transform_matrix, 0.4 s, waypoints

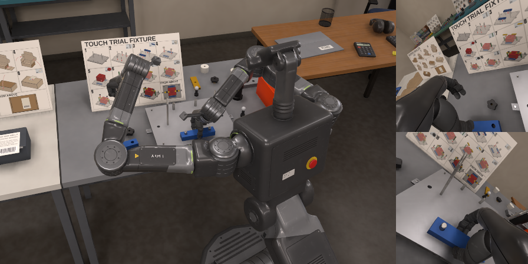R 374 104 39, 2 2 -100, 96 -28 1, 27, tips 15 24 124, 24 65 126, 7 66 125, -10 43 56, -22 41 51. L 493 351 213, 0 0 -100, -97 -26 0, 53, tips 14 -13 125, 24 -81 126, 6 -80 125, -10 -40 66, -21 -39 60. Base. Camera -594 756 1084, 62 -42 -67, -53 -85 4
right matrix: 0.279 0.960 0.018 0.374 0.960 -0.279 0.017 0.104 0.021 0.012 -1.000 0.039; gripper: 0.027; thumb: 0.015 0.024 0.124; index: 0.024 0.065 0.126; middle: 0.007 0.066 0.125; ring: -0.010 0.043 0.056; little: -0.022 0.041 0.051
left matrix: 0.260 -0.966 0.000 0.493 -0.966 -0.260 0.000 0.351 0.000 0.000 -1.000 0.213; gripper: 0.053; thumb: 0.014 -0.013 0.125; index: 0.024 -0.081 0.126; middle: 0.006 -0.080 0.125; ring: -0.010 -0.040 0.066; little: -0.021 -0.039 0.060
base: 0.000 0.000 0.000

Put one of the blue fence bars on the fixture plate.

right matrix: 0.277 0.961 0.016 0.374 0.961 -0.277 0.017 0.104 0.021 0.011 -1.000 0.040; gripper: 0.014; thumb: 0.016 0.025 0.125; index: 0.024 0.064 0.126; middle: 0.006 0.065 0.125; ring: -0.011 0.043 0.056; little: -0.021 0.041 0.052
left matrix: 0.154 -0.988 -0.001 0.488 -0.988 -0.154 -0.001 0.364 0.001 0.001 -1.000 0.171; thumb: 0.015 -0.013 0.125; middle: 0.006 -0.081 0.125; little: -0.021 -0.039 0.059
